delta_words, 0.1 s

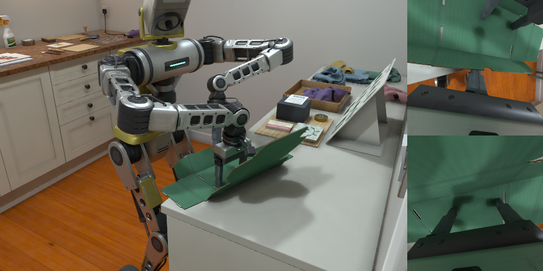R 87 582 931, -3 100 4, -75 0 -66, 89. L 48 548 1081, -1 91 -41, -79 -26 -55, 0. Base. Camera 597, 0 43 90, 100 -1 0

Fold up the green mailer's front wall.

R left 2 down 14 tipaway 1 ccw 1 tipleft 1 open 1 L right 23 up 7 near 19 tipnear 9 cw 3 tipleft 4 B500500500
